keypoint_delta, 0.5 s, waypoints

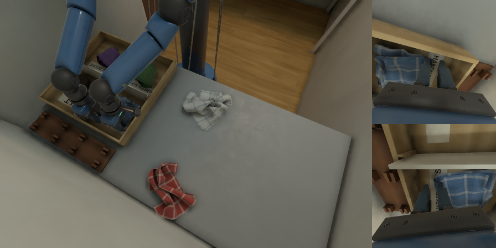R -391 688 313, 2 99 -13, 33 12 94, 20. L -293 689 277, -11 99 -9, -34 -12 -93, 20. Base. Camera 731, -4 93 37, 100 4 0

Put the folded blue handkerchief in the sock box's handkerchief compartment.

R502458506499501499503501507 L501458506501501499505501509 B500500500
